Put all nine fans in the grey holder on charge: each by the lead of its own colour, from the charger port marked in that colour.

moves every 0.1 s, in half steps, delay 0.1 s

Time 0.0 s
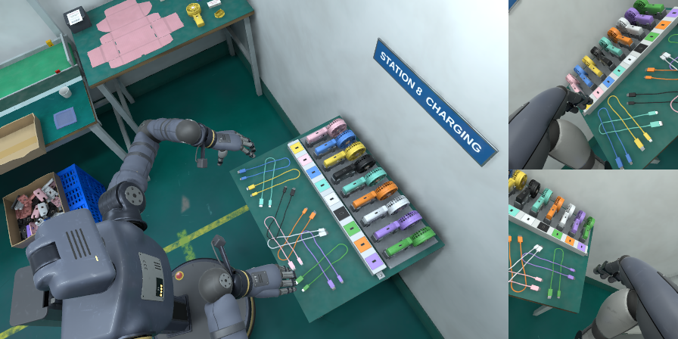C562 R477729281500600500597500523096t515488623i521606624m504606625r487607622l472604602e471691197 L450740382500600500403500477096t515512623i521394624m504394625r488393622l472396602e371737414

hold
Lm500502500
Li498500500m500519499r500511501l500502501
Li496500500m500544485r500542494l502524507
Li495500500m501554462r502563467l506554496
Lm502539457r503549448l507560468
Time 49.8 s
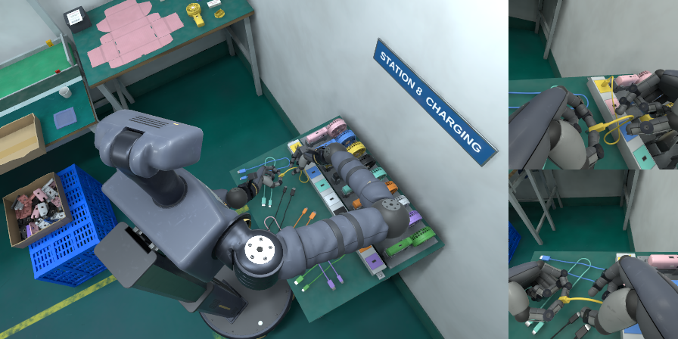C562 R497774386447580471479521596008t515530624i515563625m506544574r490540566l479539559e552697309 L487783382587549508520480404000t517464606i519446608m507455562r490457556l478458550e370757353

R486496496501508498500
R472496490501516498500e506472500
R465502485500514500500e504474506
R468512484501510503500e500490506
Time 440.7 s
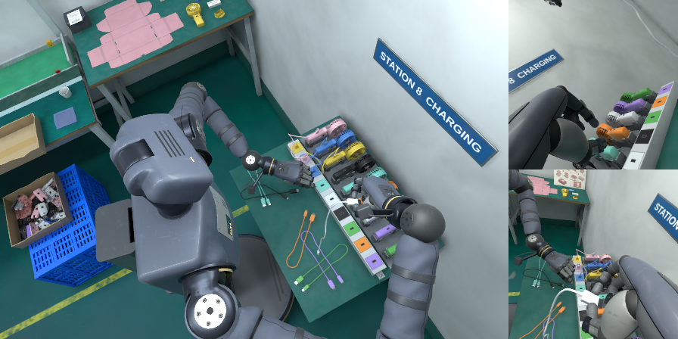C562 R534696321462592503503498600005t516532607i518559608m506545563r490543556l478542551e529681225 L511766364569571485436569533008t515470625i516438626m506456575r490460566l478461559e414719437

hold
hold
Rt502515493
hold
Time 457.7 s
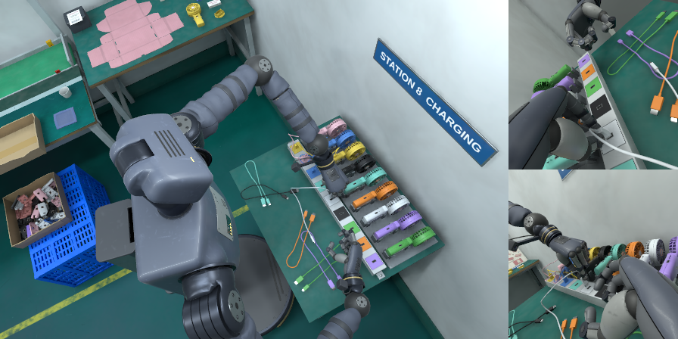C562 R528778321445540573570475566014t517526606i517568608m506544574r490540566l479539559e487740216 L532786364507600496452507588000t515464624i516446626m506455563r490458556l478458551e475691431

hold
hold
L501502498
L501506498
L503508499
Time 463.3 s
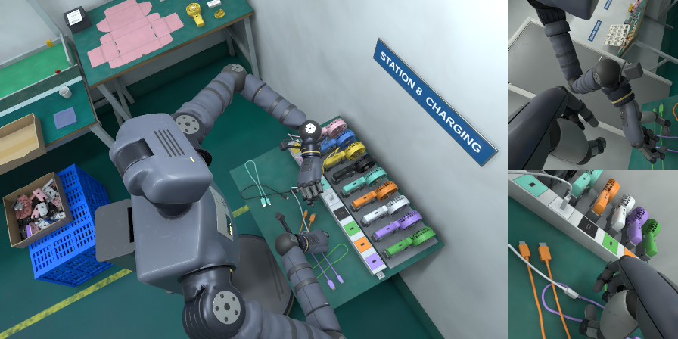C562 R512797321500600499593500536010t518529607i518565608m506543574r490540566l478539560e514729238 L512748344527574439541549577008t515469624i515437626m507456574r490459566l478461559e453705439

R499536517510498502500t500501499i500498499m500501500r500500499l501500500
R499532513t500503499i500497499m500500499r500500499l500500499
R499526508502500501500t500505498i500495498m500500497r500500497l500500497
R500518504t500499501i500500501m500500501r500500501l500500501
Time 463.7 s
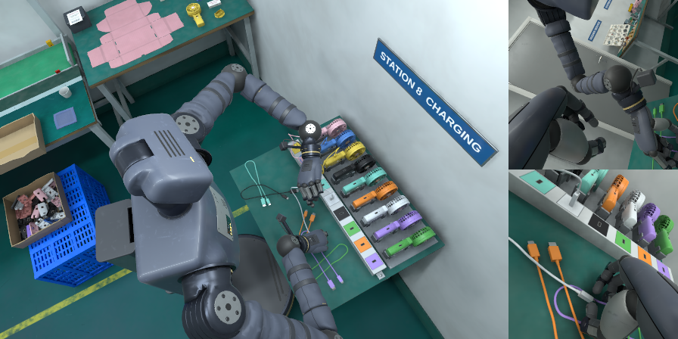C562 R512805324499600504593500537005t518533605i518561607m506544573r490540565l479539559e512732238 L512748344527574439541549577008t515469624i515437626m507456574r490459566l478461559e453705439

R500510500t500498502
Rr500500502l500500502
hold
Ri500501500
Rt499504500i500496500
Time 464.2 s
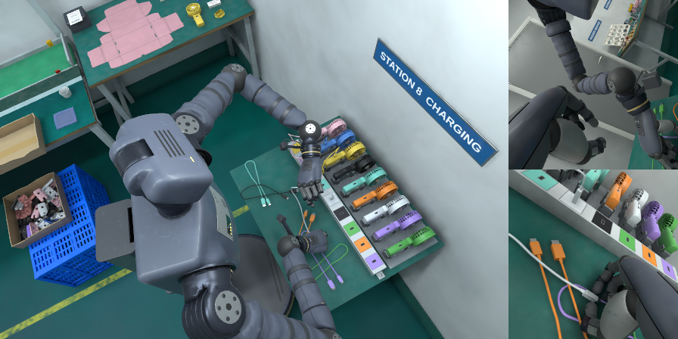C562 R512807325499600505593500537006t518532607i518562608m506544574r490540566l479539560e511733239 L512748344527574439541549577008t515469624i515437626m507456574r490459566l478461559e453705439

Rt499505500i500495500
Rt500504500
Ri500495500
R500500500i500495500
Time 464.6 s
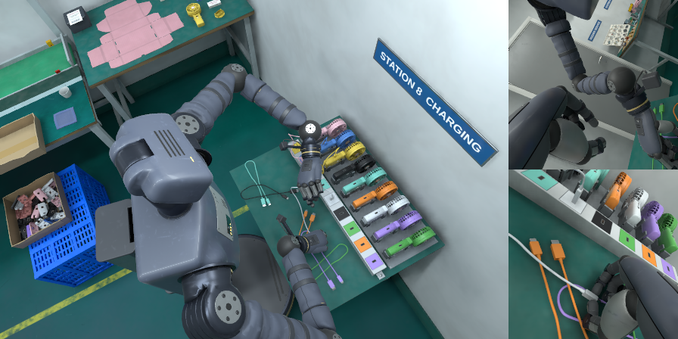C562 R512807325499600505593500537000t517536607i518558608m506544574r490540566l479539560e511733239 L512748344527574439541549577008t515469624i515437626m507456574r490459566l478461559e453705439

Rt500496500i501495500
Rt500499499i500499499
Rt500503498i501497498m500500499r500500499l500500499
Rt501507497i501495497m500500497r500500497l501500497
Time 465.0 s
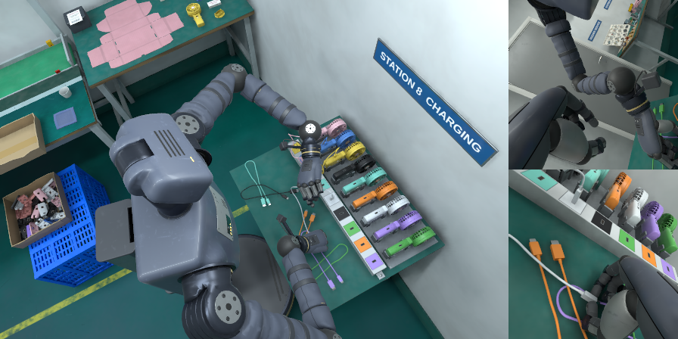C562 R512807325499600505593500537000t518534606i519555608m506544574r490540566l479539560e511733239 L512748344527574439541549577008t515469624i515437626m507456574r490459566l478461559e453705439

Rt501507497i501494496
Ri501494497m500500497r500500497l501501497
Rm500500497r500500497
Rm500500497r500500497l500500498
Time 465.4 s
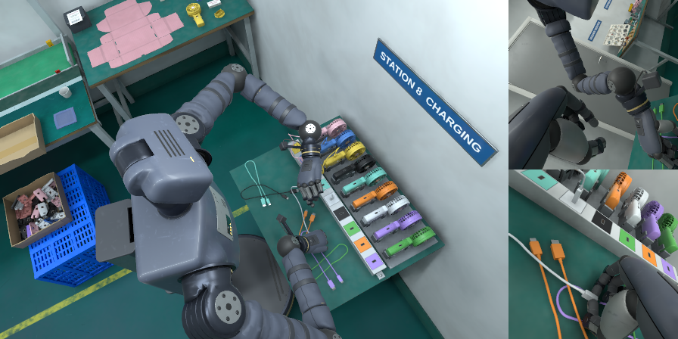C562 R512807325499600504593500537000t518537606i519554608m507544571r490540562l479540556e511733239 L512748344527574439541549577008t515469624i515437626m507456574r490459566l478461559e453705439

Rm500500497r500500497l500500498
Rm500500497r500500497l500500498
R500498500t500507497i501493496m500500497r500501498l500501498
R500492500t501512494i502488493m500500497
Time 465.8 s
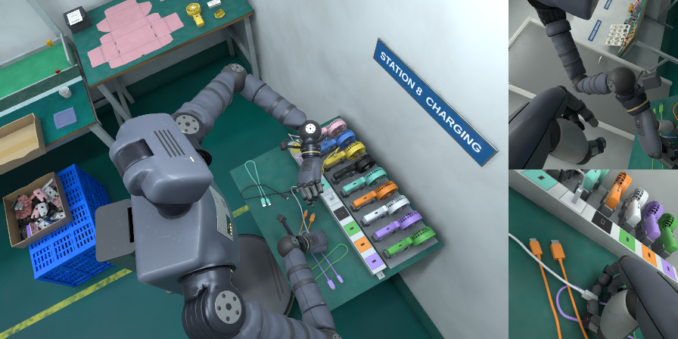C562 R512807325499600505593500537000t518537606i519554608m507544567r490540559l479540553e511733239 L512748344527574439541549577008t515469624i515437626m507456574r490459566l478461559e453705439

R500482500t502515492i503486491r499501499l500501499e511490500
R500476500m500501498r499501499l500501499
R500474500i503486491r500501499
R500482500m500501499r500501499l500501499
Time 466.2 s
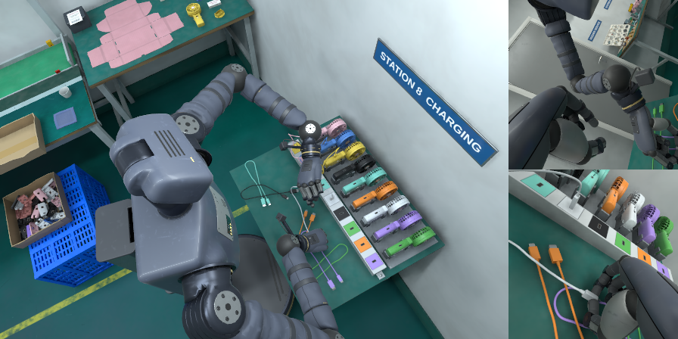C562 R512803325499600505593500537000t517538605i519554608m507545564r490541557l478541552e513732239 L512748344527574439541549577008t515469624i515437626m507456574r490459566l478461559e453705439

R500494500r500501499
hold
hold
hold
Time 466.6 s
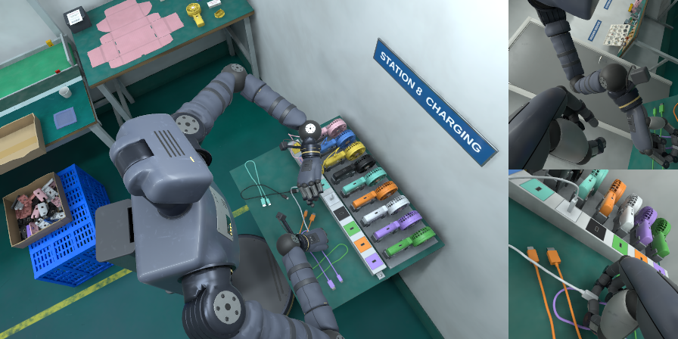C562 R512801325499600505593500537000t517538605i519554608m507545563r490542556l478542551e513731238 L512748344527574439541549577008t515469624i515437626m507456574r490459566l478461559e453705439

R512506503
R524512506t502511494i503488493r500501499
R530514506t501510495i502490494
R528516505t501509496i502491495
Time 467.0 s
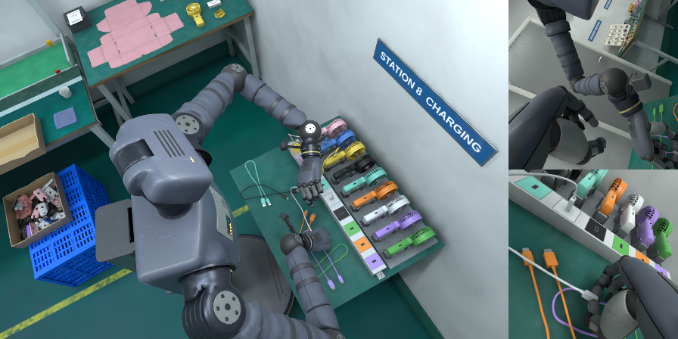C562 R516803325499600504593500537000t517538606i519554608m507545563r490543556l478542551e513731239 L512748344527574439541549577008t515469624i515437626m507456574r490459566l478461559e453705439

R524516506t501508496
R517516505i500492495
R508510501t501507497
hold
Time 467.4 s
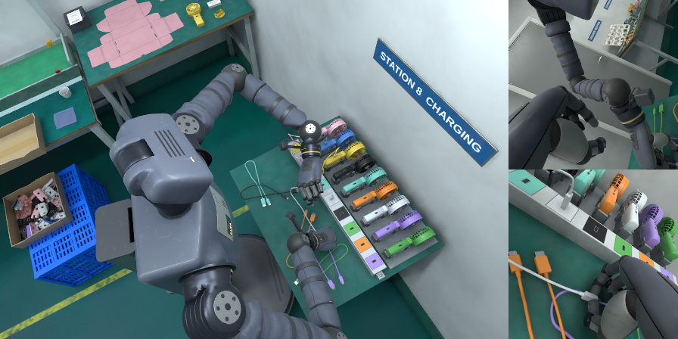C562 R520807327498600504593500537000t517537606i519554608m507545563r490543556l478542551e513731240 L512748344527574439541549577008t515469624i515437626m507456574r490459566l478461559e453705439

Ri502493496
hold
hold
Rt501504498i499497497m500499502r500499502l501499501
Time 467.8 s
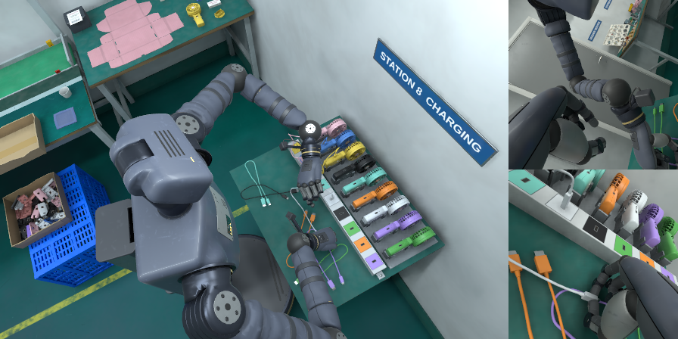C562 R520807326499600505593500537000t517537606i520554608m507545563r490543556l478542551e513731240 L512748344527574439541549577008t515469624i515437626m507456574r490459566l478461559e453705439

Rt501498500i499503498m500500506r500498507l501498505
Rt501494501i499509500m500499510r500498506
Rt501493501i499509500m500499508l500499503
Rm500499505r500500502l500500502
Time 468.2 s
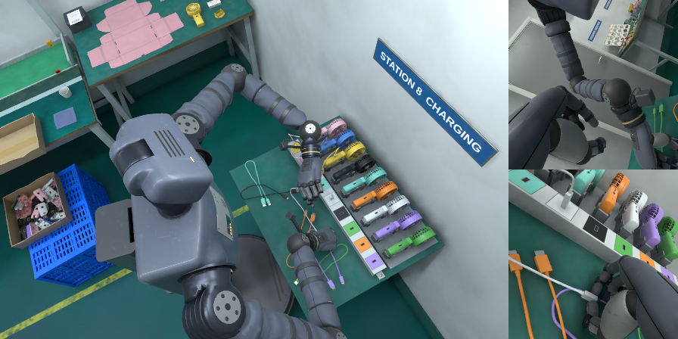C562 R520807326499600504593500537004t517533606i519560608m507544571r490541562l479540556e513731240 L512748344527574439541549577008t515469624i515437626m507456574r490459566l478461559e453705439

Rt500498500i499502500r500500502l500500502
Rr500500502
Rr500500502l500500502
Rr500500502
Rl500499501
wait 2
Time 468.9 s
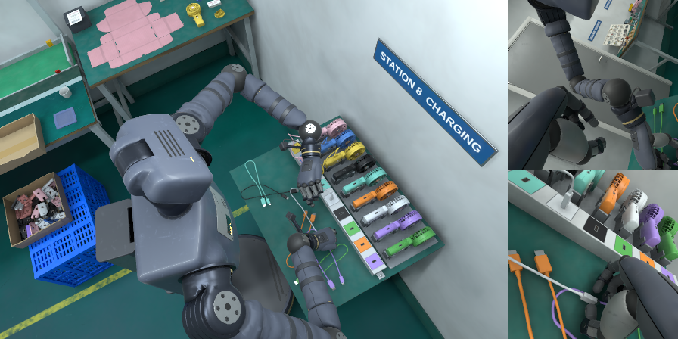C562 R520807326499600505593500537009t518530607i518564608m507543574r490540566l478539559e513731240 L512748344527574439541549577008t515469624i515437626m507456574r490459566l478461559e453705439

R500494500e508492501
R500488500
R502488501
hold
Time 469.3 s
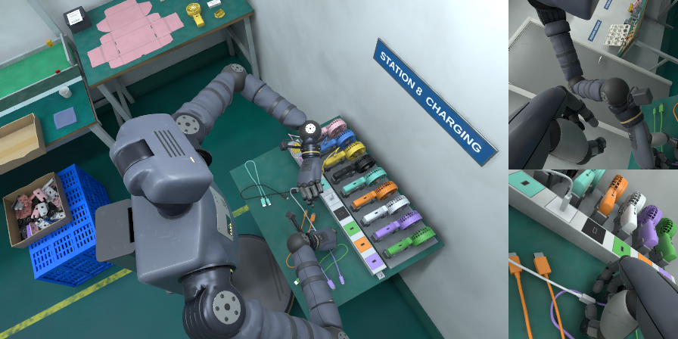C562 R520805326499600504593500537009t518530607i518564608m507543574r490540566l478539559e514730240 L512748344527574439541549577008t515469624i515437626m507456574r490459566l478461559e453705439

hold
hold
R491502501
R482504501
R480504500
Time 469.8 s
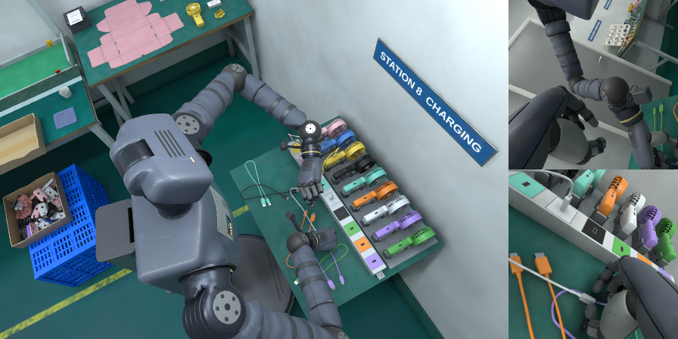C562 R519805327499600505593500537009t518530607i518564608m507543574r490540566l478539559e514730240 L512748344527574439541549577008t515469624i515437626m507456574r490459566l478461559e453705439

R484502498
R485500494
R486502492
R485504494
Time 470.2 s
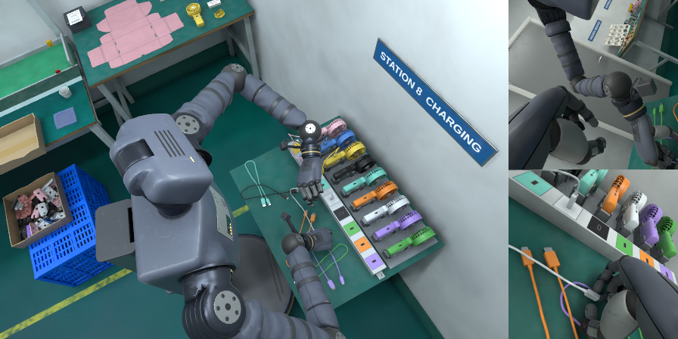C562 R516806326499600505593500537009t518530607i518564608m507543574r490540566l478539559e513732240 L512748344527574439541549577008t515469624i515437626m507456574r490459566l478461559e453705439

R485502494
R494498498
R506496502
hold
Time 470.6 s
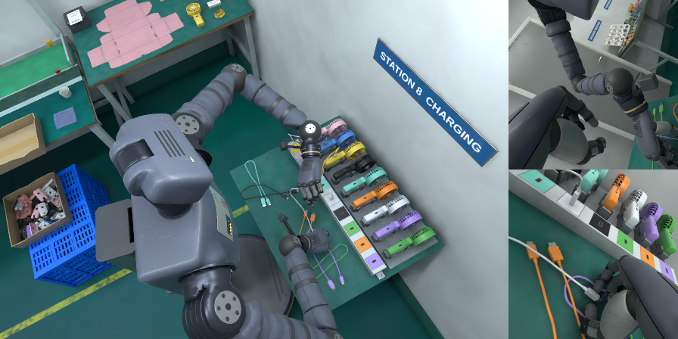C562 R514806325499600505593500537009t518530607i518564608m507543574r490540566l478539559e512733239 L512748344527574439541549577008t515469624i515437626m507456574r490459566l478461559e453705439

hold
hold
hold
hold
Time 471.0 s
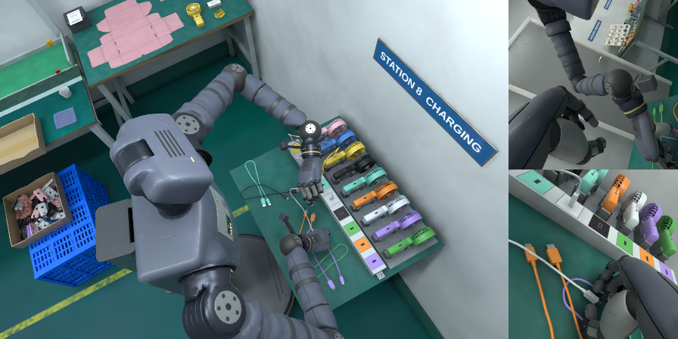C562 R514806325499600504593500537009t518530607i518564608m507543574r490540566l478539559e512732239 L512748344527574439541549577008t515469624i515437626m507456574r490459566l478461559e453705439

hold
hold
hold
hold
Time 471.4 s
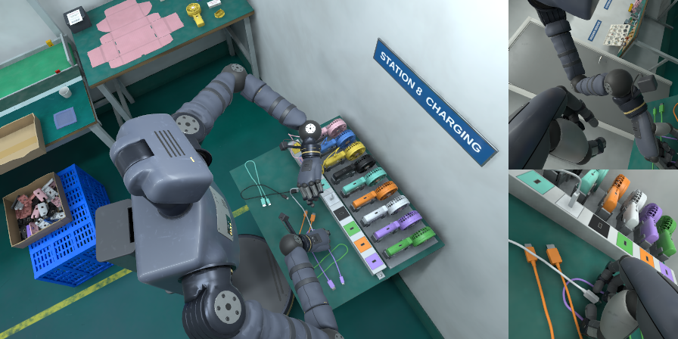C562 R514806325499600505593500537009t518530607i518564608m507543574r490540566l478539559e512732239 L512748344527574439541549577008t515469624i515437626m507456574r490459566l478461559e453705439

hold
hold
hold
hold
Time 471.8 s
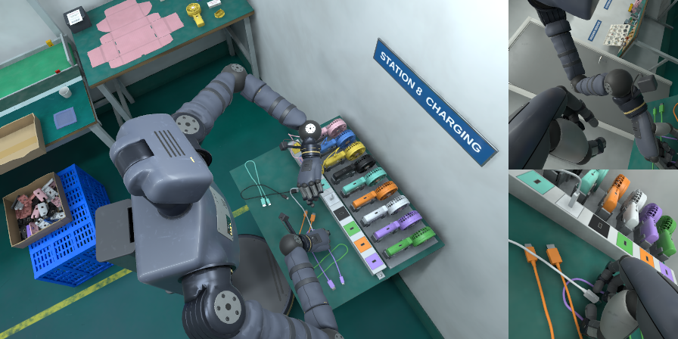C562 R514806325499600505593500537009t518530607i518564608m507543574r490540566l478539559e512732239 L512748344527574439541549577008t515469624i515437626m507456574r490459566l478461559e453705439

hold
hold
hold
R503502497498514499500t500501500i500499500l501500500
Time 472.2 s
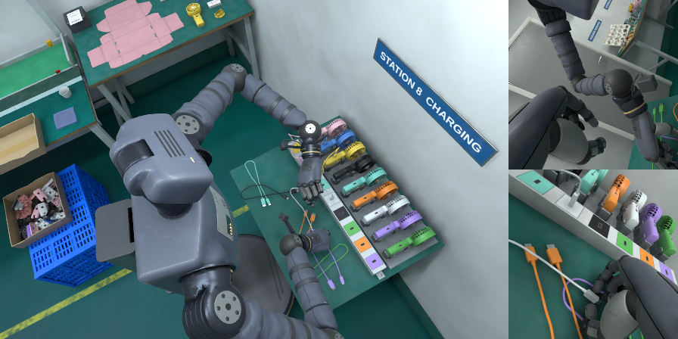C562 R514806325499600505593500537009t518530607i518564608m507543574r490540566l478539559e512732239 L512748344527574439541549577008t515469624i515437626m507456574r490459566l478461559e453705439

R505504493496526500500t500503499i500497499m500500499r500500499l501500499e493512517
R502506494498518499500t500502500i500498500m499500500r500500501l501500500
R500508500498506499500t500502499i500498499r499500500
Rt500501500i500499500r500500501l500500501 L498500499
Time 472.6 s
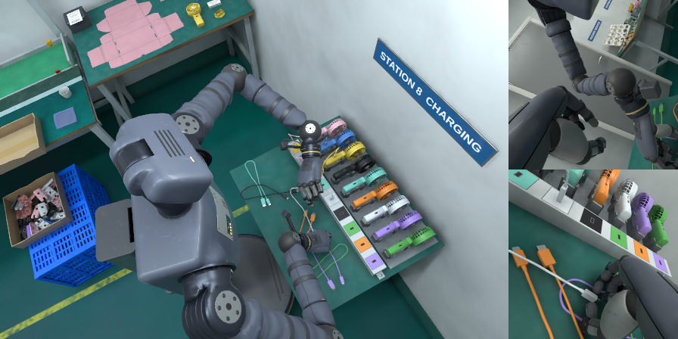C562 R515806324500600503597500525005t518532606i518562607m506543574r490540566l479539559e511734241 L512748344527574439541549577008t515469624i515437626m507456574r490459566l478461559e453705439

Rt500500499i500499500r500500499
Rt500502499i500496499m500500498r500500497l500500498
Rt500499501i500501501m500501500r500499500l500499500
Rt500501500i500499500r500500501l501500500
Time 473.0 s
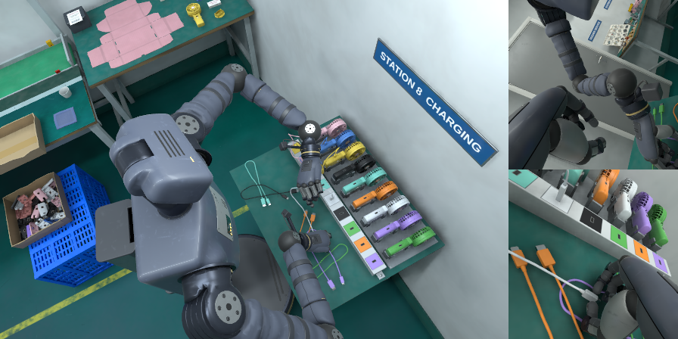C562 R515807324500600503597500524003t518534605i518561607m506543573r490540564l479539558e511735242 L512748344527574439541549577008t515469624i515437626m507456574r490459566l478461559e453705439

Rt500504501i500502501l500500501
Rm500500501
hold
hold
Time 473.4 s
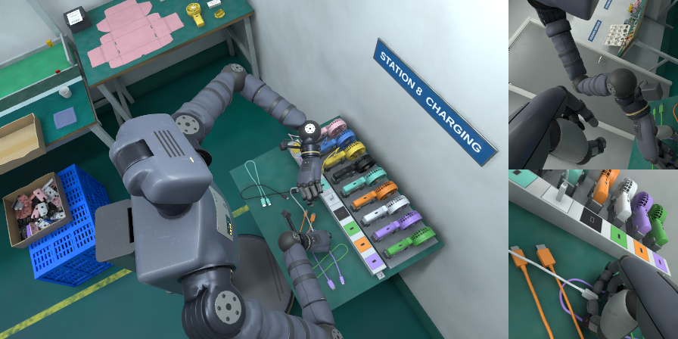C562 R515807324500600503597500524001t518537606i518562607m506544574r490540566l479539559e511735242 L512748344527574439541549577008t515469624i515437626m507456574r490459566l478461559e453705439

Rt500501500
Rt500501500
Rt500501500
Rt500501500
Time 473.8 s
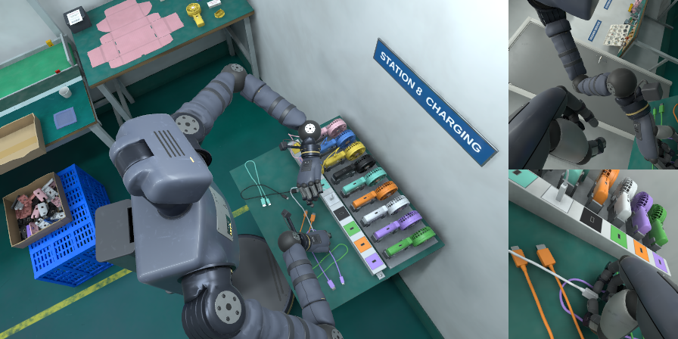C562 R515807324500600503597500524000t518538607i518562607m506543574r490540566l479539559e511735242 L512748344527574439541549577008t515469624i515437626m507456574r490459566l478461559e453705439

Rt500501500
Rt500501500
Rt500503500
hold
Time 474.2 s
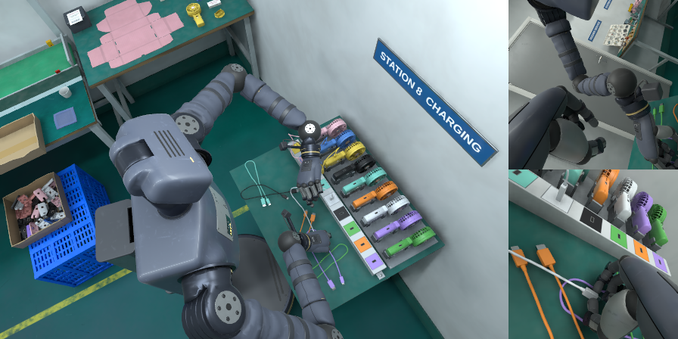C562 R515807324500600503597500524000t518539607i518562607m506543574r490540566l479539559e511735242 L512748344527574439541549577008t515469624i515437626m507456574r490459566l478461559e453705439

Rt500503500
Rt500499499i500499501
Rt500502498i500497500m500500498r500500498l500501499
Rt501504496i501495498m500500497r500500497l501500497
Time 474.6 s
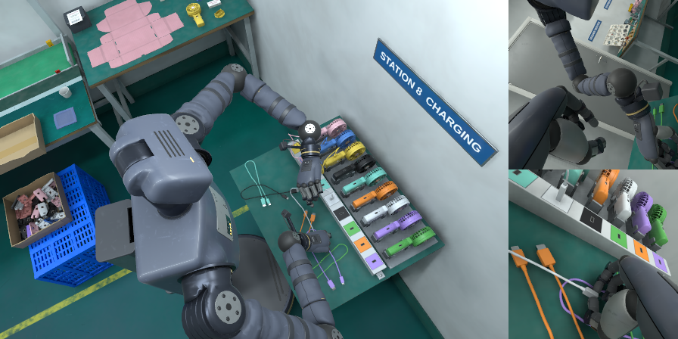C562 R515807324500600503597500524000t518541606i518562607m506543574r490540566l478539559e511735242 L512748344527574439541549577008t515469624i515437626m507456574r490459566l478461559e453705439

Rt501505497i501495498m500500497r500500497l501501497
Rm500500497r500500497
Rm500500497r500500497l501500498
Rm500500497r500500497l500500498
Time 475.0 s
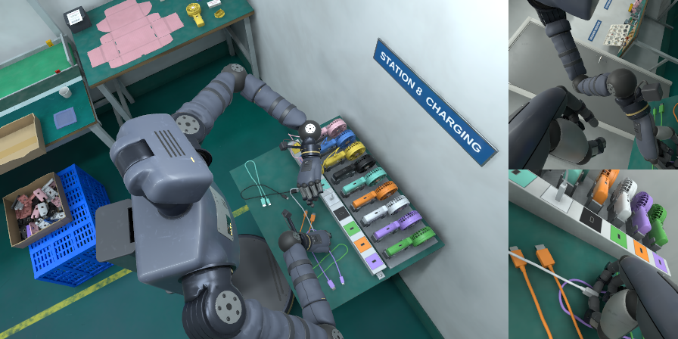C562 R516807324500600502597500524000t518542605i519561606m506544570r490540562l479540556e511735242 L512748344527574439541549577008t515469624i515437626m507456574r490459566l478461559e453705439

Rm500500497r500500497l500500498
Rm500500497r500501497l500500498
R496500498t500505497i500494498m500500497l500501498 L500502500498500499500
R496484498t501510494i501490496m500501498 L503512497494502500500
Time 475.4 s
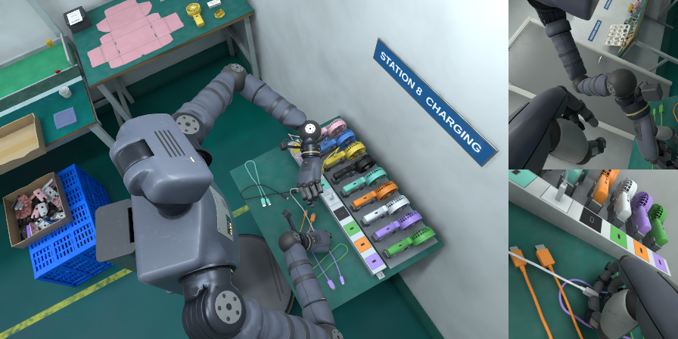C562 R516807324500600503597500524000t518542605i519561606m506544566r490541558l479540553e511735242 L512748344527574439541549577008t515469624i515437626m507456574r490459566l478461559e453705439

R498468499501500503500t502513492i503487494m500501498r499501499l500501499 L507524494491504501500
R503456497505498513500l500501499 L509532495487506499500
R504454495509496525500t502514491i502487493r500501499 L510534498483506499500e500552474
R504460495512496533500i498487493r500501499 L510534498483506499500e495560470
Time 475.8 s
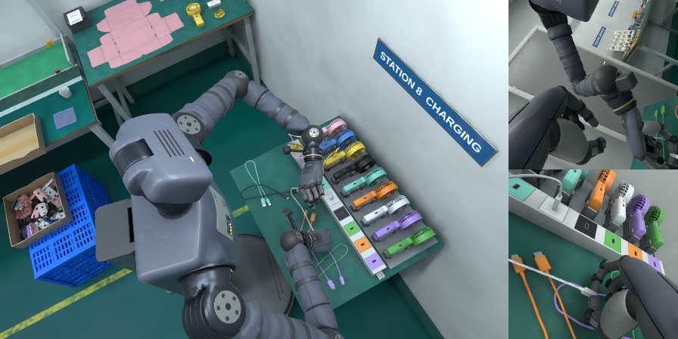C562 R515799324493600505596506526000t518542605i523559607m506545563r490542557l478541552e512732239 L514754343525569432544555571008t515469624i515437626m507456574r490459566l478461559e454710437

R502468496513496536500r500501499l500500499 L509532499483506499500e496556468
R502474496511496535500 L509530499483506499500e499552465
R502476496511496535500 L508530497483506499500e501552461
R502480496513496536500 L507530494483508499500e504550458
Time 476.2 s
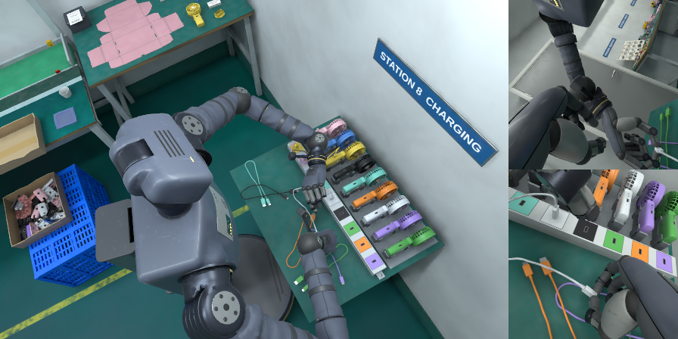C562 R514793323467593513591528530000t517543605i518560608m506545563r490543556l478542551e516725231 L515760342522559422547564561008t515469624i515437626m507456574r490459566l478461559e454723430

R502482494513496536500i503486491m500501499 L508530492483506499500e508548456
R502484494511496535500 L510530487485506500500e509544452
R501484498511496535500 L510530482487504499500e509540452
R501486498511496535500 L508526482494502500500e507530462
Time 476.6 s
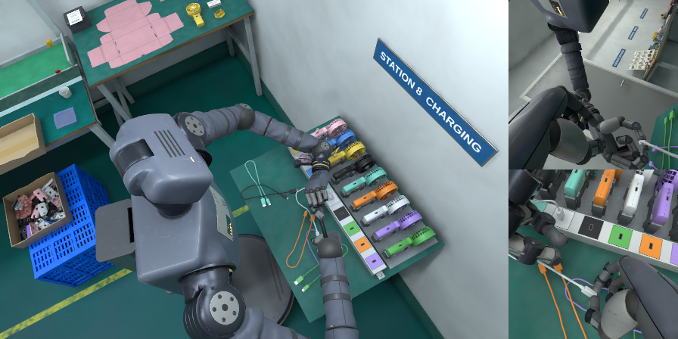C562 R514788323443580519580548536000t517543605i519560608m506545563r490543556l478542551e517719226 L517766339518548414550570550008t515469624i515437626m507456574r490459566l478461559e455733420

R501488498513498536500 L506520481e505522472
R500488500513498536500 L504514480500500500500e503516477
R497488501511496535500 L503510482e501512481
R498488506512496533500t502513492 Le500508489
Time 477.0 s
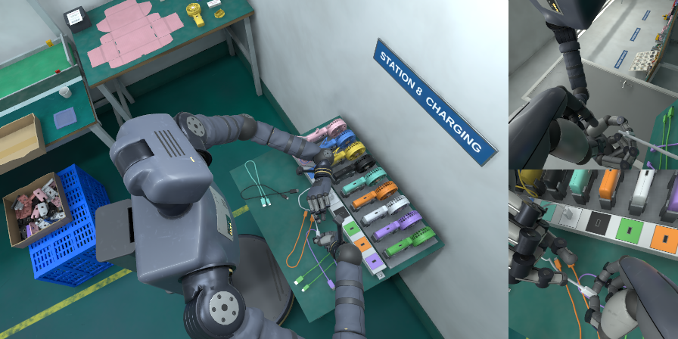C562 R513785323424560524564564543000t517543605i519560608m506546562r490543556l478542551e518717224 L518770335518546413551571548008t515469624i515437626m507456574r490459566l478461559e456739412

R497488507511496531500
R498492506507498520500
hold
R500500500500500500500
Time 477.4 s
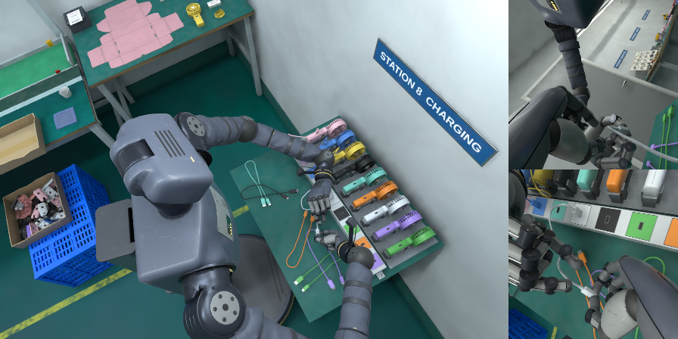C562 R513782324414543526550572548000t517543605i519560608m506546562r490543556l478542551e517719226 L519771335518546413551571548008t515469624i515437626m507456574r490459566l478461559e456740411

R500500500
L498502499502500501500
L491510496508502506500
L482518490516504509500
Rt501513492 L484522482516504509500
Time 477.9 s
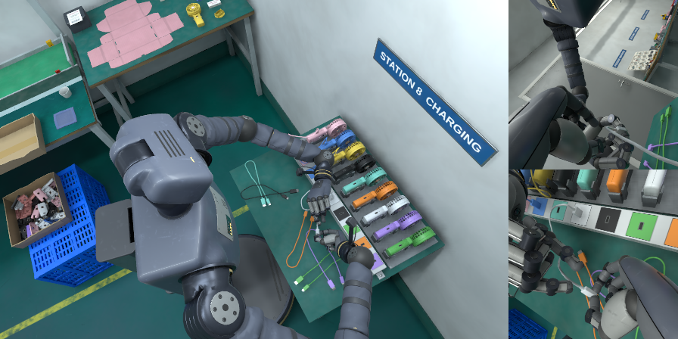C562 R513782324414544526551571548000t517543605i519560608m506546562r490543556l478542551e517719226 L518772334516549414550571550008t515469624i515437626m507456574r490459566l478461559e456739412

L489524476510502506500
L495520476
L499516482502500501500
L499508491
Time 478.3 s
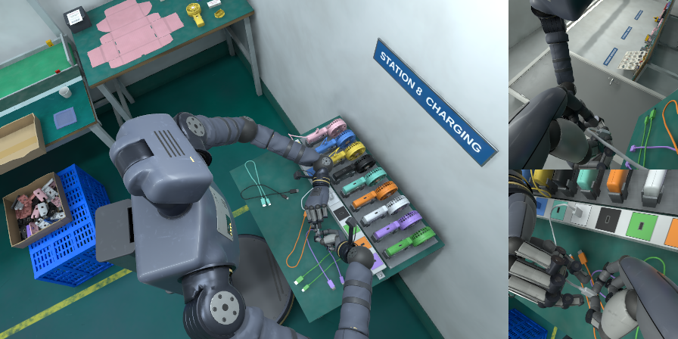C562 R513782324414544526551571548000t516543605i519560608m506546562r490543556l478542551e517719226 L515777330512557418547569555008t515469624i515437626m507456574r490459566l478461559e457740410

hold
hold
Lt500496500i501505500
Lt500495500i501506500
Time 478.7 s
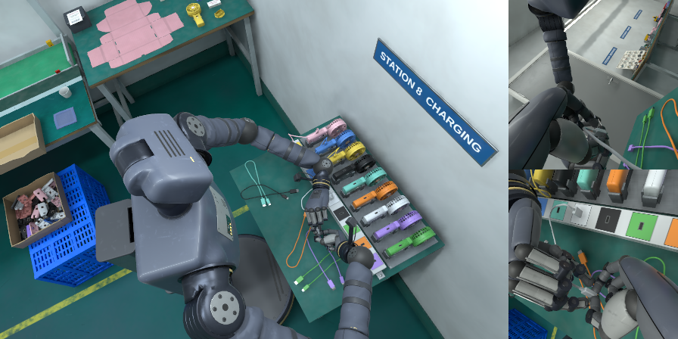C562 R513782324414544526551571548000t516543605i519560608m506546562r490543556l478542551e517719226 L515778329512557419547569555008t515469624i515437626m507456574r490459566l478461559e457741410

Lt500495500i501506500
Lt500495500i500506500
Lt500495500i500506500
Lt500494500i500502500
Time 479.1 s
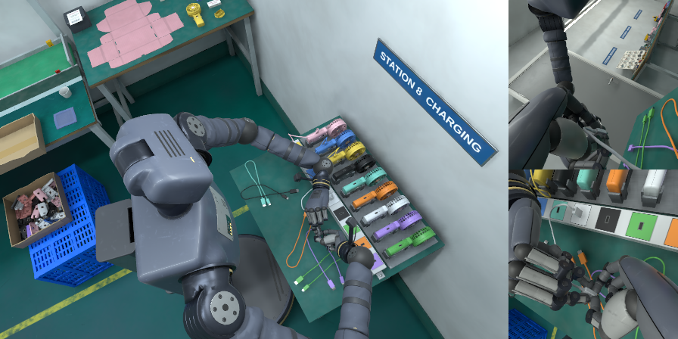C562 R513782324414544526551571548000t516543605i519560608m506546562r490543556l478542551e517719226 L515778329512557419547569555000t515464625i516444626m507456574r490459566l478461559e457741410

Lt500496499i501506498
Rt501512493i502485491 Lt501490497i502512496m500500498r500500499l501499499
Lt501485495i503516495m500500497r500500497l501499497
L500502500t501483495i503516495m500500497
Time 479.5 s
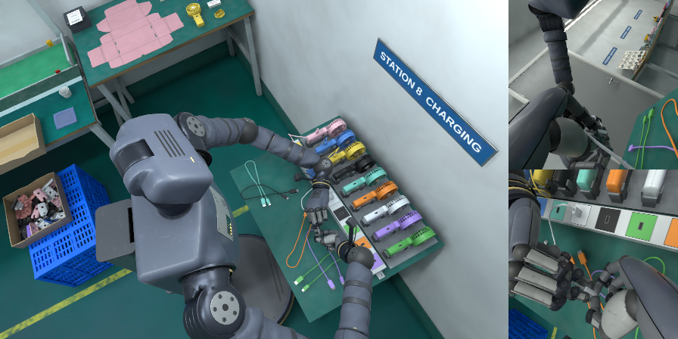C562 R513782324414544526551571548000t516543606i518560608m506546562r490543556l478542551e517719226 L515778329512557419547569555000t515464625i516447626m507456573r490459565l479461559e457741410

Lm500500497r500500497l501500497
Lm500500497r500500497
Lm500500497l500500498
Lm500500497r500500497l500500498
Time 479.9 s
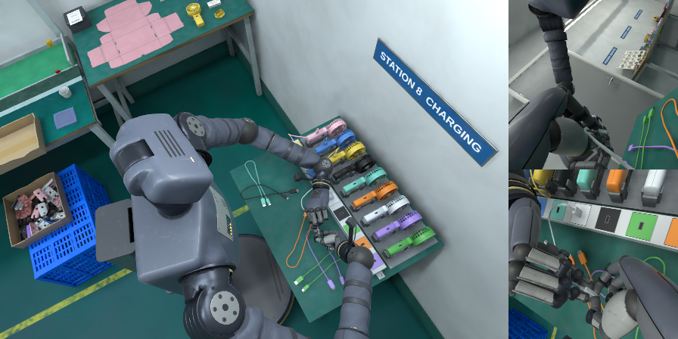C562 R513782324414544526551571548000t516543606i518560608m506546562r490543556l478542551e517719226 L515778329512557419547569555000t516463626i518447626m507456569r490460561l479460555e457741410

hold
Rt501509495i503488493 Lm500500497r500499497l500499498
Rt500503498i501496498
Rt500499500i499501500 Lt501485495i501515495m500500497l500499498
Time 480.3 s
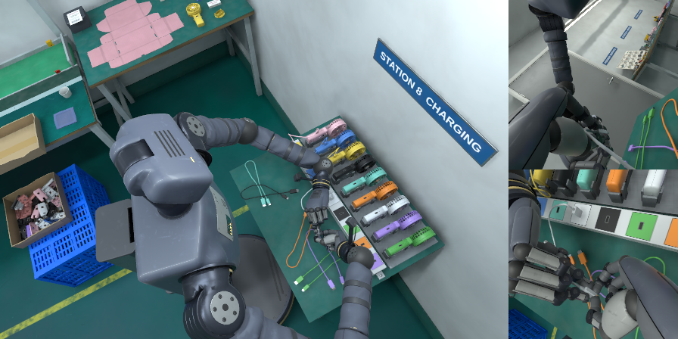C562 R513782324414544526551571548000t516543606i520560608m506546562r490543556l478542551e517719226 L515778329512557419547569555000t516463626i518447626m507456566r490459558l479460553e457741410

Rt500497500i498502500 Lm500499498r500499499
Rt500497500i499503500
Rt500496500i499504500 Lt501485495m500499499r500499499l500499499
Rt501489501i499507499m500499505r500500503l501499504 Li499513495r499499499
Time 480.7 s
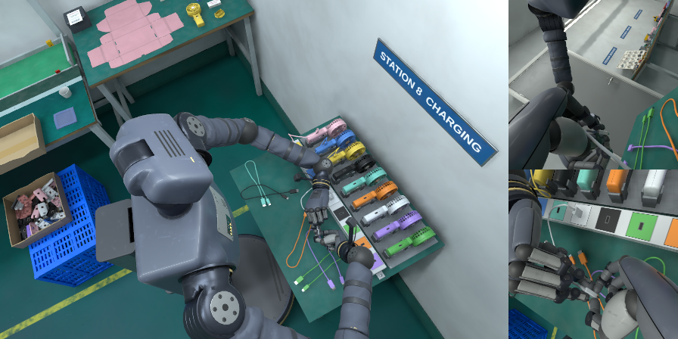C562 R513782324414544526551571548000t516540606i518563608m506546562r490543556l478542551e517719226 L515778329512557419547569555000t514463626i520448626m507455563r490458557l478459551e457741410

Ri499507499m500499506r500499504l500499503
Rt501493501i499503500m500500506r500498507l501498505
Rt501497500i500498501m500500506l500500503
R501500498i501496500m500499505r500501503l500500503
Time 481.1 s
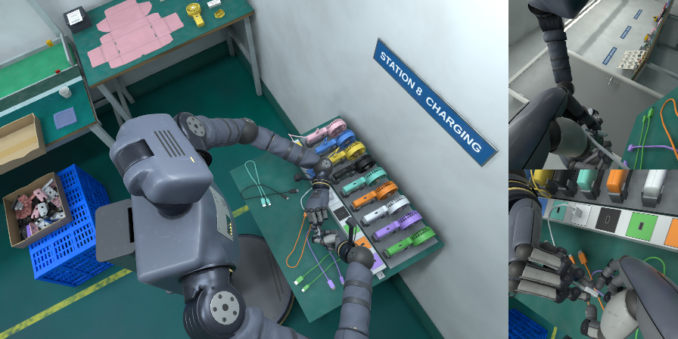C562 R513782324414544526551571548013t517529607i517570608m506545569r490541562l478540556e517719226 L515778329512557419547569555000t512463625i516447626m507455563r490457556l478458550e457741410

R508500490m500499504r500500502l500500502
R518500482i500498500r500500502
R529498473l501500501
R536494465r500499501l501500501 L500498500
